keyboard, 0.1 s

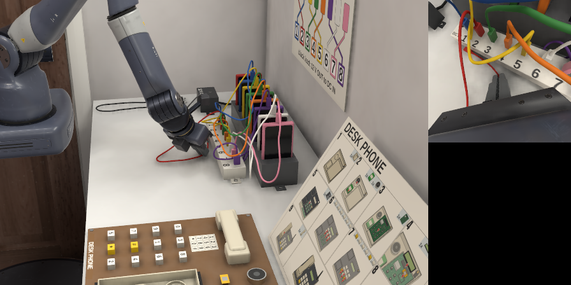R -37 719 1408, 37 79 50, 81 0 -59, 2. Base. Camera 1535, 0 44 90, 100 1 0

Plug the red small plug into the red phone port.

> a4 r2 w1 x2
